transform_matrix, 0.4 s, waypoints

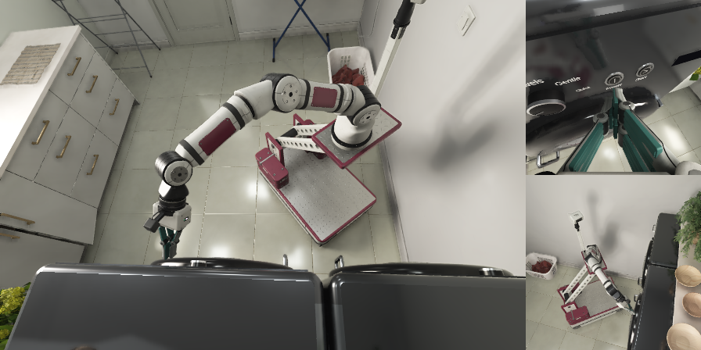R 253 -801 1321, 40 -59 -70, -83 -55 -1, 0. Camera 531 -583 1984, -42 16 -90, 57 81 -12
matrix: 0.382 -0.834 0.399 0.253 -0.588 -0.552 -0.591 -0.801 0.713 -0.009 -0.702 1.321; gripper: 0.000

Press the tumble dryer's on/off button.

matrix: 0.383 -0.833 0.399 0.259 -0.589 -0.553 -0.590 -0.815 0.712 -0.009 -0.702 1.315
